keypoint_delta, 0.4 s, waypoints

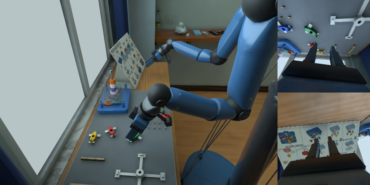R 39 534 1173, -75 66 2, -3 0 -100, 30. L -47 511 488, -44 88 16, -33 0 -94, 43. Base. Camera 1502, -2 55 83, 100 4 0

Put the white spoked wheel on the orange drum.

R500500500 L525549385499501500500501500 B500500500
